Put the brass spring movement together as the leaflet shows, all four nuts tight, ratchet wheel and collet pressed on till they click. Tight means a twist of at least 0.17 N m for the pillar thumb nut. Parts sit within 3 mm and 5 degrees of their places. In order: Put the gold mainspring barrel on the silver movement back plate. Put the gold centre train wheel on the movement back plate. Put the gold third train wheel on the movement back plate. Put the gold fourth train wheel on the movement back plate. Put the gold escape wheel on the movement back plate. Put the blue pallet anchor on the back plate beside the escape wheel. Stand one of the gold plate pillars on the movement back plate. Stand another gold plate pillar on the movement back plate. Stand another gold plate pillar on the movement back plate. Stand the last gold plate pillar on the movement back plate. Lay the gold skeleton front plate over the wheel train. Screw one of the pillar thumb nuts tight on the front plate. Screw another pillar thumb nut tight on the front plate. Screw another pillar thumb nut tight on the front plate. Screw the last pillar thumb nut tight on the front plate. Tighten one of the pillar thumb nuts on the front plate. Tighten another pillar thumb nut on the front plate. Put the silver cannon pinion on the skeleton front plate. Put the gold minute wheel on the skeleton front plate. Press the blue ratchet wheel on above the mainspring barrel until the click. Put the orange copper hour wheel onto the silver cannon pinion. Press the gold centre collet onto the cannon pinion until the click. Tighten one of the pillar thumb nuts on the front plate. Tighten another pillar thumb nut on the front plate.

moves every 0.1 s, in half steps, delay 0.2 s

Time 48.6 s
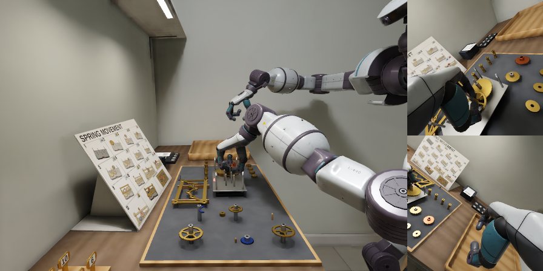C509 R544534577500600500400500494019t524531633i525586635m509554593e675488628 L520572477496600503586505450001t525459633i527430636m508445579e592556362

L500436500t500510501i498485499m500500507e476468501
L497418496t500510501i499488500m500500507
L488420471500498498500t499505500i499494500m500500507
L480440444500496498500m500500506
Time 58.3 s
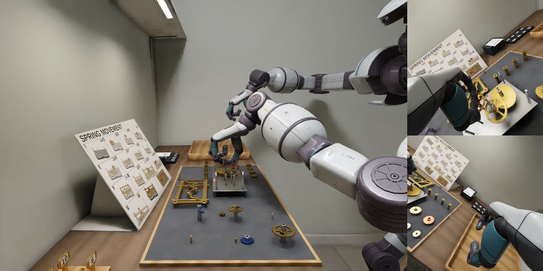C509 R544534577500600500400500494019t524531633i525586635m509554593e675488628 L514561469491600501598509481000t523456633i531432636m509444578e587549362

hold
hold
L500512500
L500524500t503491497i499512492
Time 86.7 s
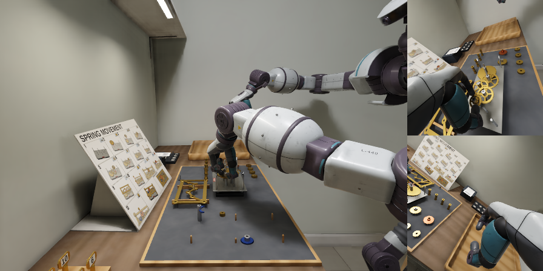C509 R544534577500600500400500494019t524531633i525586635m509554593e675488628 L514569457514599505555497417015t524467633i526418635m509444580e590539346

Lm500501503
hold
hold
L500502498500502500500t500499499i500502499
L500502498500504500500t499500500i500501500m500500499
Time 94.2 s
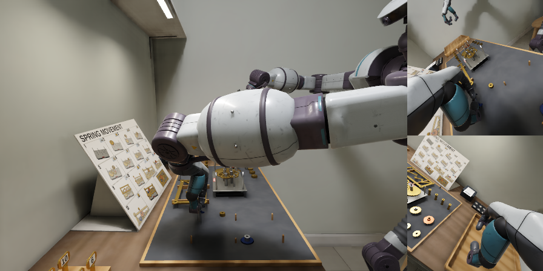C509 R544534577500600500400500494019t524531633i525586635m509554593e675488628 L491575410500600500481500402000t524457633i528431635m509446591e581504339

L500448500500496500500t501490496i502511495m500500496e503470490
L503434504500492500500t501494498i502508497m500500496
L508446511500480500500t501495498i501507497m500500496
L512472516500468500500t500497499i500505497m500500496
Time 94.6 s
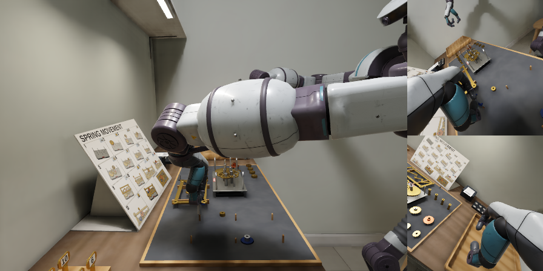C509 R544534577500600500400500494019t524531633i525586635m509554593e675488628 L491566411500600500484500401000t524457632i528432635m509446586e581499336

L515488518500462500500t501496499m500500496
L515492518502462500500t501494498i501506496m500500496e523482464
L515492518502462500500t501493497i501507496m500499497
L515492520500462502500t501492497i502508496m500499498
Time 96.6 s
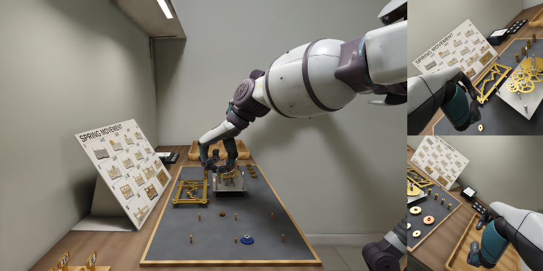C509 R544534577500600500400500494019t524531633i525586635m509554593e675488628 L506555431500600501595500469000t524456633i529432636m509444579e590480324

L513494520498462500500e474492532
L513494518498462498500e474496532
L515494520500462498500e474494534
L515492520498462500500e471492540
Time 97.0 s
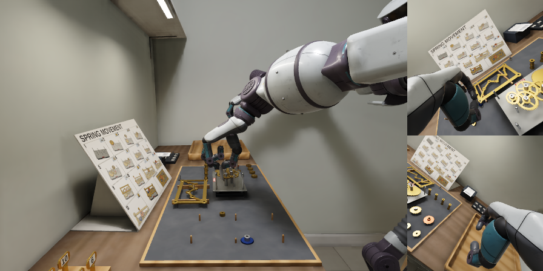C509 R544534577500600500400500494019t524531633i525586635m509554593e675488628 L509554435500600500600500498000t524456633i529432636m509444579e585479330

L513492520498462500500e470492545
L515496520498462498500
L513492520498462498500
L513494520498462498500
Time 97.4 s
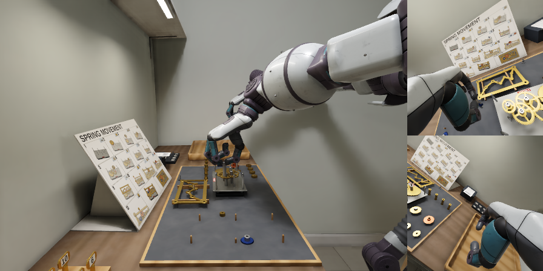C509 R544534577500600500400500494019t524531633i525586635m509554593e675488628 L512553439499600501597500526000t524456633i529432636m509444579e580478338

L513494520498462498500e471494553
L515496520498462498500
L515494520498460498500
L515496520498460498500
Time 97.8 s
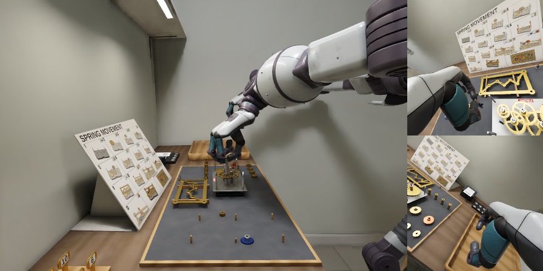C509 R544534577500600500400500494019t524531633i525586635m509554593e675488628 L514551442499600501587500549000t524456633i529432636m509444579e575478346

L515494520498462498500e477500552
L515496520500462498500e479480553
L515494520500462498500e481460555
L515494520497462496500e484446559
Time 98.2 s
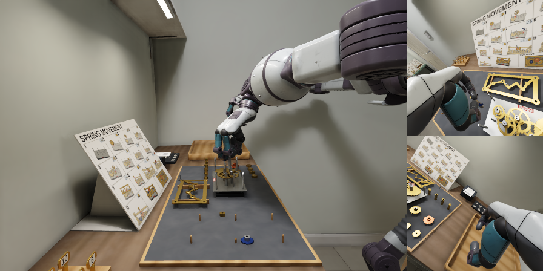C509 R544534577500600500400500494019t524531633i525586635m509554593e675488628 L518550447499600501566500575000t524456633i529432636m509444579e569477359

L513490520498462498500e487438564
L513492520500462498500t503490496i501512493e491438562
L515510518500464498500e490458560
L512524514498468498500e491474554
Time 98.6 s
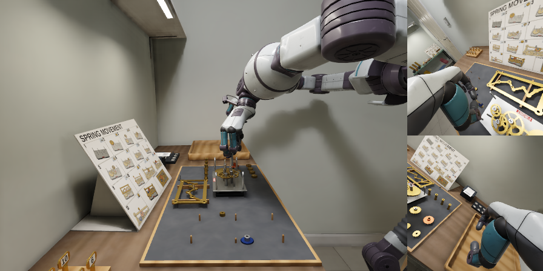C509 R544534577500600500400500494019t524531633i525586635m509554593e675488628 L521549451499600501543500591000t525456633i529432636m509444579e567465371

Re502496500 L505532509500480498500e496480541
L501532504e497494521
L500522500e497506508
Le500500500
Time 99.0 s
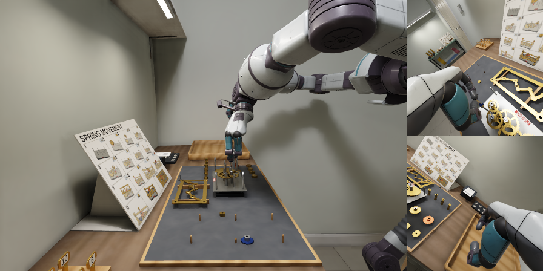C509 R544534577500600500400500494019t524531633i525586635m509554593e675488628 L522555453500600500528500596000t525457633i530432636m509444579e565462380

hold
hold
hold
L500500500
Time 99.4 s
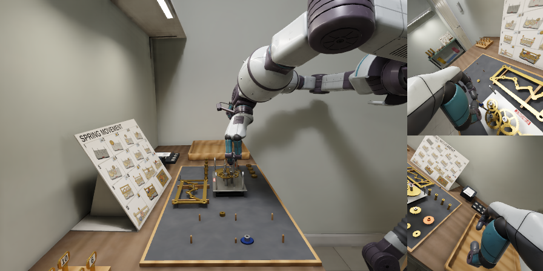C509 R545534577500600500400500494019t524531633i525586635m509554593e675488628 L523556453500600500528500596000t525457633i530432636m509444579e565462380

hold
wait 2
L502502498510504503500
L502506498521510503500
L501506494525512505500
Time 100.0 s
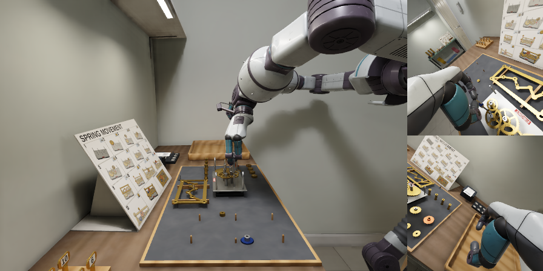C509 R544534577500600500400500494019t524531633i525586635m509554593e675488628 L523556454499600503529497596000t525457633i530432636m509444579e566462378

L501506494525510505500
L501504496521508505500
L502502500513506504500
L500502502506502501500
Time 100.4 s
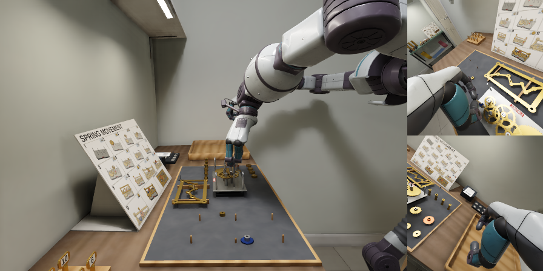C509 R544534577500600500400500494019t524531633i525586635m509554593e675488628 L523557453497598520537483591000t525457633i530432636m509444579e569465365

L500504500502502500500
L498508498502510500500
L498510498500520500500e504500487
L500510498500524500500e506496485
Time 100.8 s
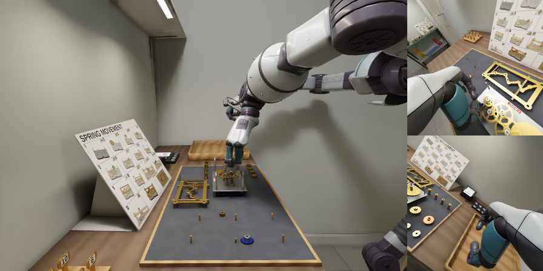C509 R544534577500600500400500494019t524531633i525586635m509554593e675488628 L523558454497597523541480589000t525457633i530432636m509444579e569466363

L500506500500526502500t503490496i500512492e506494487
L500502500500524502500
L500502498500518500500
L500502498502510500500
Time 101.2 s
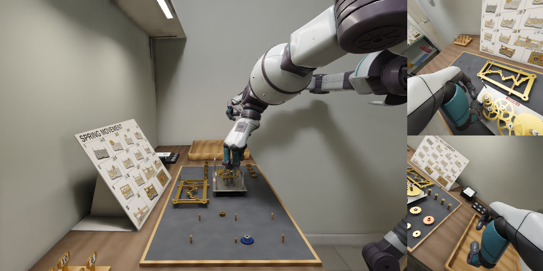C509 R544534577500600500400500494019t524531633i525586635m509554593e675488628 L523560453501597522557481580000t526457633i528432635m509444579e570465360

Li501511493
L500500500500500500500
hold
L500502500t502491496i502510494
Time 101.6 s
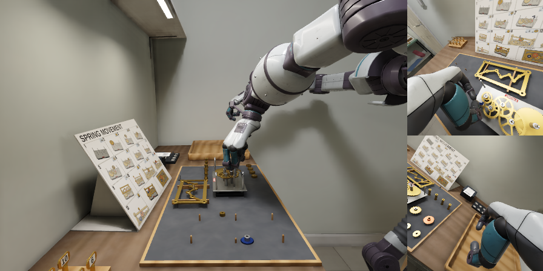C509 R544534577500600500400500494019t524531633i525586635m509554593e675488628 L523560453502597523560480577000t527457633i527432635m509444579e571465359

L500510500t501492497i502508495
L500522500t500494498i501507496
L500534500i501506497
L500540500t499495498
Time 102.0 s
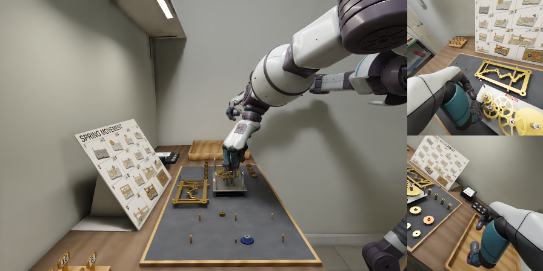C509 R545534577500600500400500494019t524531633i525586635m509554593e675488628 L523562453502597523560481578000t527457633i527432635m509444579e570466359

L500546500t498495499i501505499e493522509
L500550502i501504500e493520509
L498550502e493520509
Lt498494501e492520513
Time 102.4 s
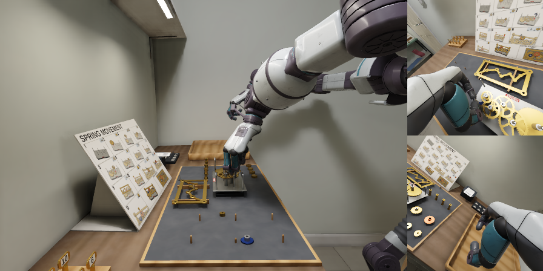C509 R546533577500600500400500494019t524531633i525586635m509554593e675488628 L523563453500597524560481578000t527459631i528433633m509444579e570468359

L499548504i500503501
Lm500500501
Lt498494501
hold
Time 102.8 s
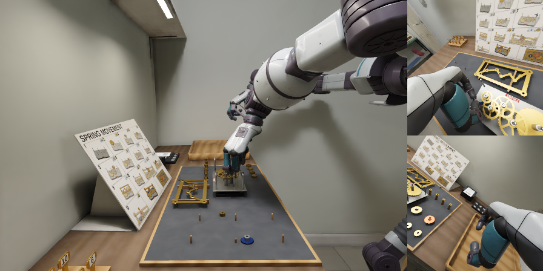C509 R546534577500600500400500494019t524531633i525586635m509554593e675488628 L523563453500597524560481578000t527459630i528433633m509444579e571468358

hold
L499546504495512495500m500501501
L499546504495522495500
L499546504497524494500
L499548504497524494500
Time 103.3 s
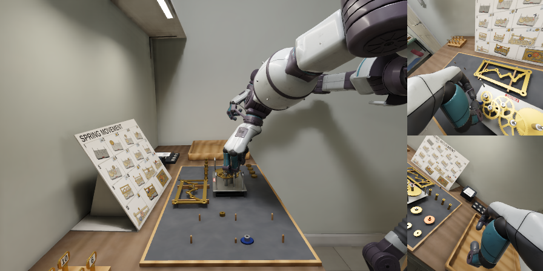C509 R545534577500600500400500494019t524531633i525586635m509554593e675488628 L523563453501597524564481574000t527459630i528433633m509444580e571467357

hold
L501546504495506497500
hold
hold
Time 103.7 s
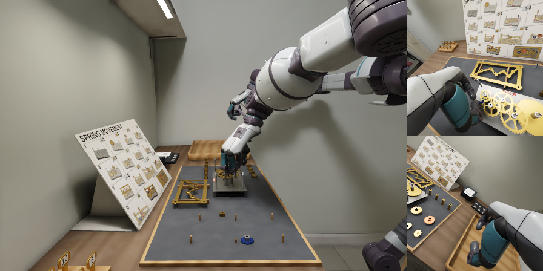C509 R545533577500600500400500494019t524531633i525586635m509554593e675488628 L522563452504597524572481566000t527459630i528433632m509445580e572468355

hold
L501546506497506494500
L501544506495510495500
L501544504495510495500
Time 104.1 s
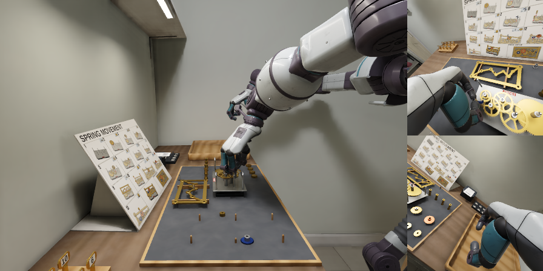C509 R545533577500600500400500494019t524531633i525586635m509554593e675488628 L522563452504597524574481565000t527459630i528433632m509445580e572468354

L501546504495510495500e493508511
Le492512513
hold
hold
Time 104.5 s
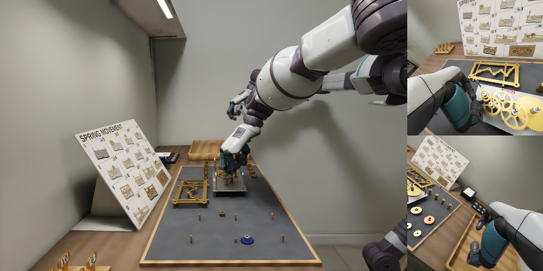C509 R545533577500600500400500494019t524531633i525586635m509554593e675488628 L522563452506597523577481561000t527459630i528433632m509445580e573467354

hold
hold
L503544506495496497500
L503542506495490497500
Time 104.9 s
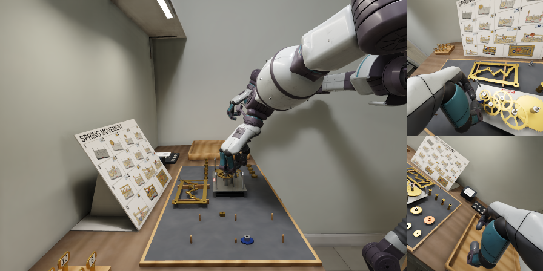C509 R545533577500600500400500494019t524531633i525586635m509554593e675488628 L522563452506597523577481561000t527459630i528433632m509445580e573467354

L503542506495486495500
L503542506495486495500
L501544506495496497500
L501544506495512497500
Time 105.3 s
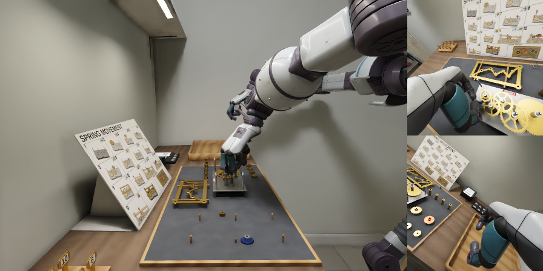C509 R545533577500600500400500494019t524531633i525586635m509554593e675488628 L522563452504597524571480568000t526459630i528433633m509445580e572468355

L501546504495522495500e497508505
L501546504495526495500
L499546504495524497500
L495520505498518500500
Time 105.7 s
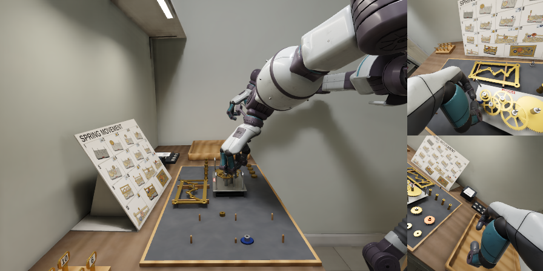C509 R545533577500600500400500494019t524531633i525586635m509554593e675488628 L523567452508597522579480558000t525458632i528432635m509445580e572468354

L498498502500502500500t502496500m500500501
L502498500500488500500
L500500500500484500500
L500502502500488500500
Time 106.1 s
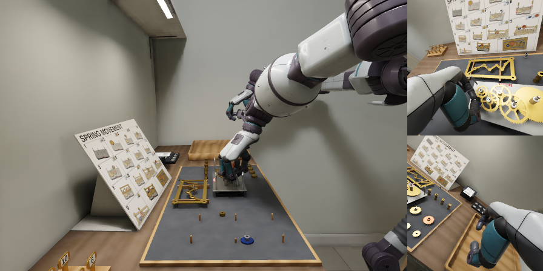C509 R545534577500600500400500494019t524531633i525586635m509554593e675488628 L523569453509597521580480556000t524458633i528432636m509445581e572469354

hold
Li500503498
hold
Lt500496498
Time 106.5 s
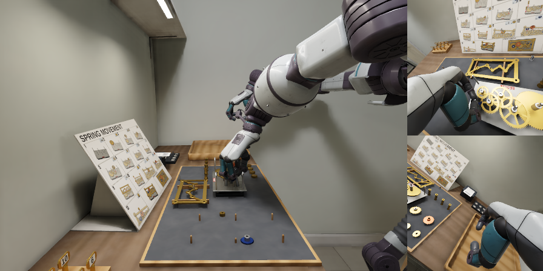C509 R544534577500600500400500494019t524531633i525586635m509554593e675488628 L523569453508597522577480560000t524458633i527432636m509445581e572470355

Li501504498
Lt500497499i501503499
Lm500500501
L500502500i500503498m500500502
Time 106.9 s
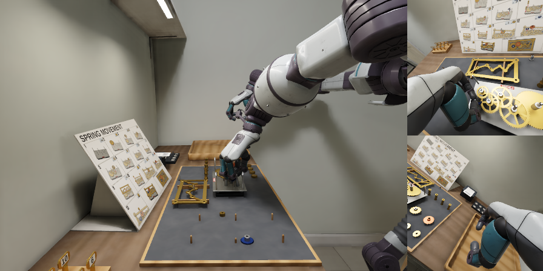C509 R544534577500600500400500494019t524531633i525586635m509554593e675488628 L523569453508597522577480560000t524457633i528432636m509445581e572470355

Lm500500503
hold
hold
L500508498
